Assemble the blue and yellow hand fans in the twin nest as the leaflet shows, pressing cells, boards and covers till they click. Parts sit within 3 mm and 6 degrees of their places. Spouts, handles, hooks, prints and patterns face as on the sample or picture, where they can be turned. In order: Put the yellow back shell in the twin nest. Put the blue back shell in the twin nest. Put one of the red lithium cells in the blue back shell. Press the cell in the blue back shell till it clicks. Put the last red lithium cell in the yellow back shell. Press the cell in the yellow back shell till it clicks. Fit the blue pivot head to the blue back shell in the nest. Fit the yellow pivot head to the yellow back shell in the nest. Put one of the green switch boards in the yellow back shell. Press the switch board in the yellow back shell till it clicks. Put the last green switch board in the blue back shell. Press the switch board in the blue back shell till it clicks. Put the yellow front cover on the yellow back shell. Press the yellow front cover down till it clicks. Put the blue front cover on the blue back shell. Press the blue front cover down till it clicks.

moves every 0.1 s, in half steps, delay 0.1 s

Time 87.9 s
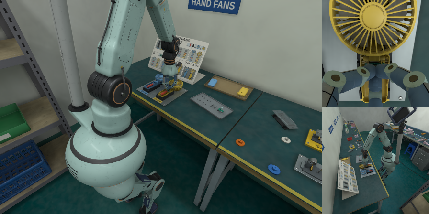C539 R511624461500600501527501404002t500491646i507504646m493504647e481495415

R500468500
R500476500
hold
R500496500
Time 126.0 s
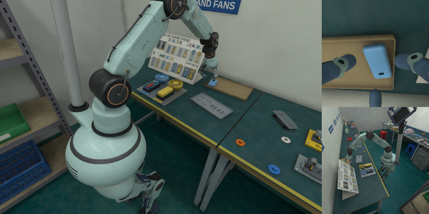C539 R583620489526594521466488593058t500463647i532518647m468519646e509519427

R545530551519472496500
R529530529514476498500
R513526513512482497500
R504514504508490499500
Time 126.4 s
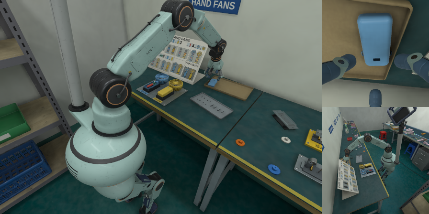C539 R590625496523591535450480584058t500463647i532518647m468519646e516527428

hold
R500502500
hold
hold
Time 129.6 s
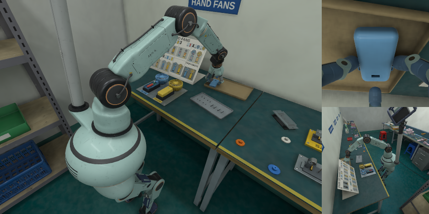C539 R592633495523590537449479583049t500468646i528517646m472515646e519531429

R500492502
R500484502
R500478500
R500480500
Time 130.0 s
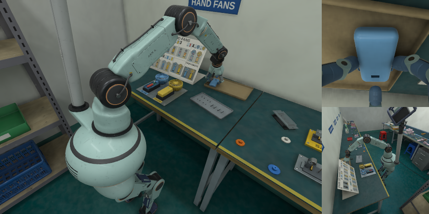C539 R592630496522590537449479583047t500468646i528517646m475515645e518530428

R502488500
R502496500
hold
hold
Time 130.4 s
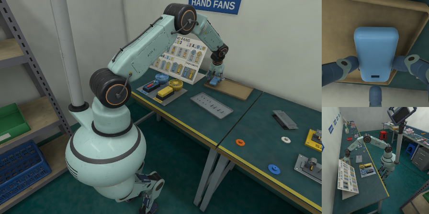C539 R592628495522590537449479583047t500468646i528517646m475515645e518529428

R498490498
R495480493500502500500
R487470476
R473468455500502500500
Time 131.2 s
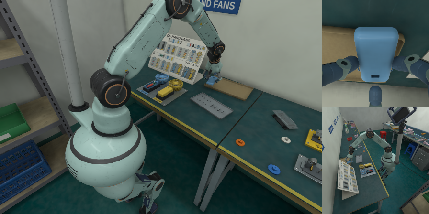C539 R579620479525590536452479585047t500468646i528517646m475515645e507511419

R398486477
R397484486500504502500
R396484494500506502500
R396486498498506502500
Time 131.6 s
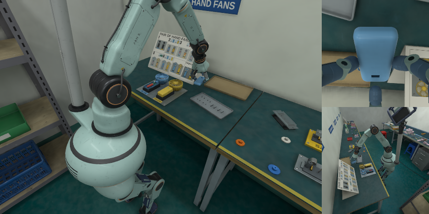C539 R556616476526590535456479587047t500468646i528516646m475515645e493499414

R395486502498504502500
R397486507500504502500
R399484507500506502500
R396484509498506502500
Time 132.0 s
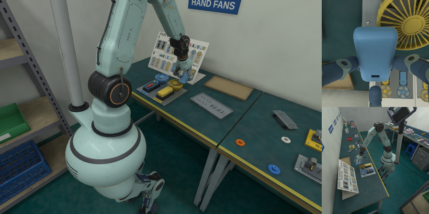C539 R534613476527590534459479589047t500468646i528516646m475515645e481493410

R394484510498506500500
R394486508500506500500
R396490509
R394494508500504502500
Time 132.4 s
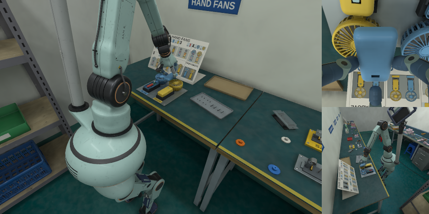C539 R511610478528590532462480590047t500468646i528516646m475515645e471489406

R394502508500506502500
R401514507500506500500
R419532505
R445544504500504502500
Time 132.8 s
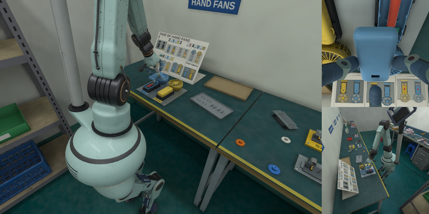C539 R490613479530590531465480592047t500468646i528516646m475515645e467488407

R472540503
R488528501
R498514500
hold
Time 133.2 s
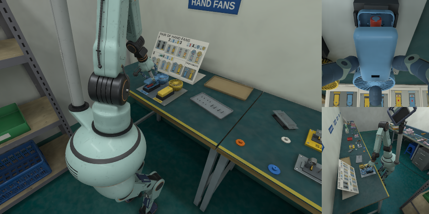C539 R486619480530591530467480592047t500468646i528516646m475515645e467490413

hold
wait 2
R500506498500502500500
R500514498500502502500
R500520498
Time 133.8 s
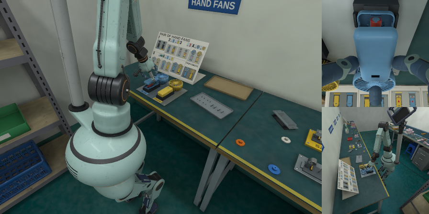C539 R486620479529591530468480592047t500468646i528516646m475515645e467491415

R500524498
R500520498
R500514500
hold
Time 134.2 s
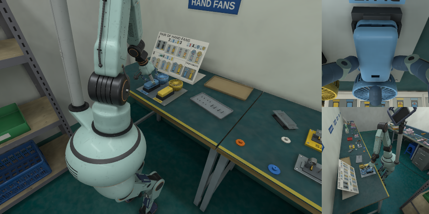C539 R486625479529591530468480592047t500468646i528516646m475515645e468493418

R500502500
hold
hold
Rt500501500i499498500
Rt500499500i500499500
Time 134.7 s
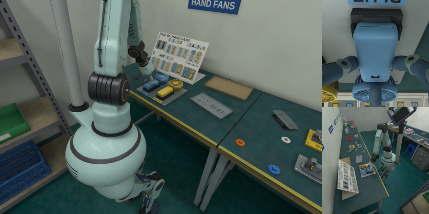C539 R486625479529591530468479592047t500468646i528517646m475515645e468493419

Rt500498500i502501500m498501500
Rt500496500i504502500m496502500
Rt500494500i506503500m493504500
Rm494503501
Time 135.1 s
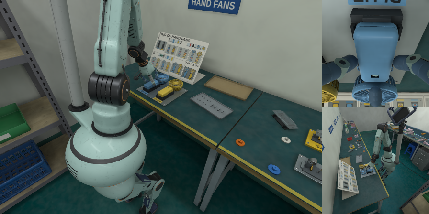C539 R486625479529591530468479592055t500463646i531519646m471517645e468493419

Rm496503501
Ri501500500m497501501
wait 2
R500494500
R500486500m500501500
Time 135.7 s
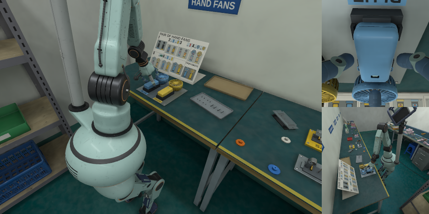C539 R486625479529591530468480592062t500461646i534520646m466519647e468493418

R500480500
R500476500
R500482500
hold
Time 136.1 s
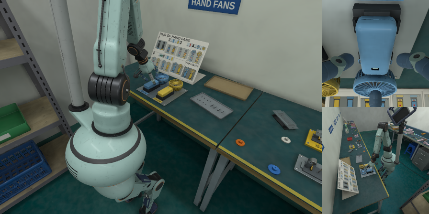C539 R486621479529591530468479592063t500461646i534520646m467520647e467491414

hold
R500500500
hold
R500500500500502502500t500511500i490494500m510494500
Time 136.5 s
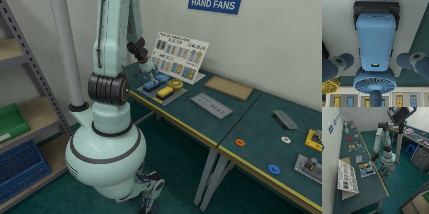C539 R486620479529591530468479592063t500461646i534520646m467520647e467491414

R498500498498502504500
R498500498493500505500t500512500i490494500m510494500
R498500498491500507500t500512500i490494500m511494500
R500502500491500507500t500504500i497499500m502499500
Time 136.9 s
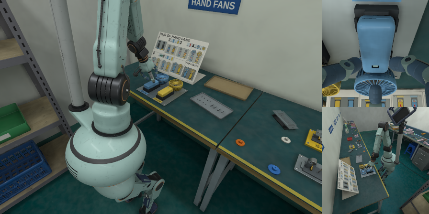C539 R486620479526593526470482594035t500475647i522513647m478513647e467491414

R498502498491500509500t500508497i489494495m512493495
R498500498489500511500t500504500i496498500m504497500
R500500498489500511500t500503501
R500502500489500511500i500500502
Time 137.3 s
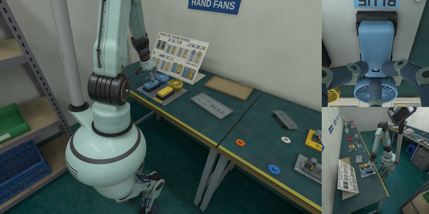C539 R485621478519596519471487595021t500482646i516510646m485509646e468491415

R498502500489500513500t500509496i488493494m512493494
R498502500489500513500t500501500i499499500m501500500
R498504498489500511500t500498501m498502501
R498504498489500511500
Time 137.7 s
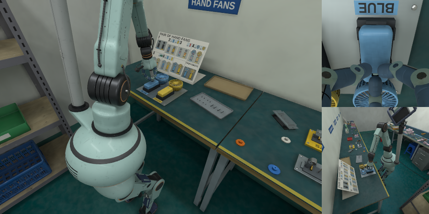C539 R485621478510599511472492596015t500484646i513507645m488507646e470493417

R500502500489500511500
R500504500489500509500
R500504500491500507500m499500500
R500504500493502507500
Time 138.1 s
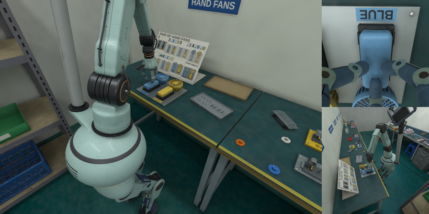C539 R484622477503600503472498596019t500482647i515509646m485509646e472494420

R500504500495502506500
R500510500498500504500
R500516500
R500520500
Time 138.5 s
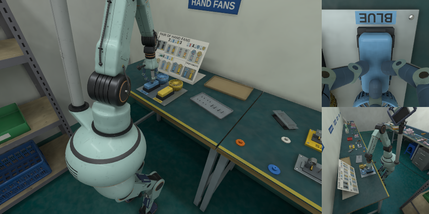C539 R484624477500600501472499596020t500482646i515508646m485509646e473496422

R500522500
R500526500
Rt500503499i497498499m503498499
Rt500508497i490494496m510494496
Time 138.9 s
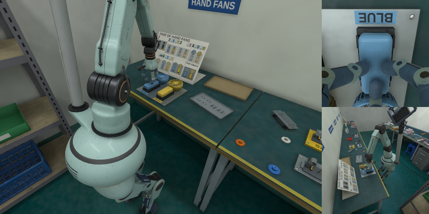C539 R484624477500600501472499596019t500482646i515509646m485509646e473496423

Rt500513494i483490491m517490491
Rt500516492i481489487m519488487
Rt500511495i488493492m512493492
R497508506t500476507i521513506m479513506
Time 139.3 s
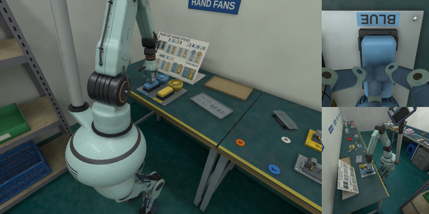C539 R485625477500600500472500596000t500491641i506502641m494502641e473496423

R497498506t500464506i527517506m473517506
R498490502t500459505i526516505m474516505
R500486498500500500500t500469502i521513503m479513503
R500486500496510500500t500498500i511507501m490506501
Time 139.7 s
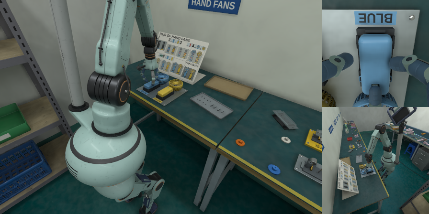C539 R484623477500600500472500596065t500451646i532518646m468518646e473496422

R498490500490524497500t500510500i502501500m498501500
R496496498482540496500t500512500i498499500m502499500
R494498497476554497500i497498500
R494500497474562501500m502499500
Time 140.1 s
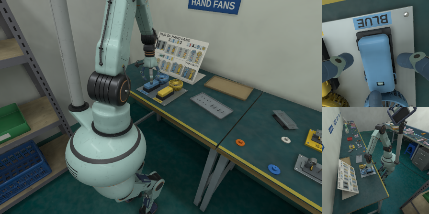C539 R484622476500599488500512599062t500461647i534519647m466519647e472497425

R496500496473568505500
R498500496473568509500
R498500496475566511500
R498500496479558512500
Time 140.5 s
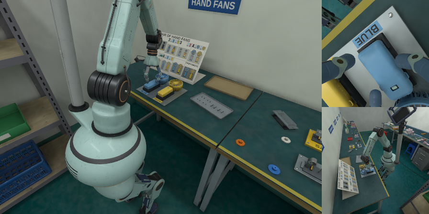C539 R482621475484595472546532583060t500462647i533519647m467519647e477503432

R496500496483548512500
R496504496489534509500
R498512498
R500518500
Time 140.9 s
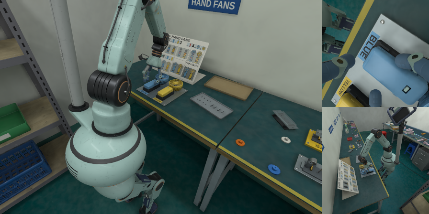C539 R481622474471591470563542565060t500462647i533519647m467519647e480506434

R500522500
R500518498
hold
hold
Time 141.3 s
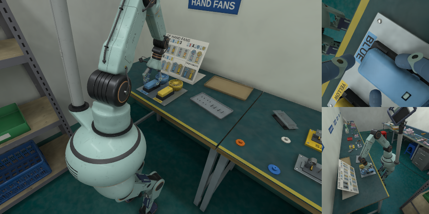C539 R481626474471591470563542566060t500462647i533519647m467519647e481507436

hold
Rt500505500i495498500m504497500
hold
Rt500505500i496497500m505497500
Rt500502500i499499500m502499500
